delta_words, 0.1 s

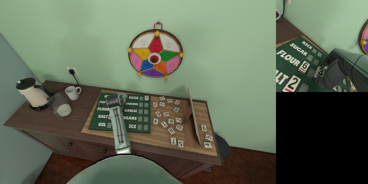R -129 752 519, 1 100 0, 11 0 99, 21, tips 20 28 149, 20 83 150, 9 54 75, -13 51 68. Base. Head -16 49. Camera 832, 0 75 66, 100 0 0

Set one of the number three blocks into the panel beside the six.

R left 17 down 11 away 3 ccw 2 close 15t500514497i501487497m500500500r500500501 B500500500
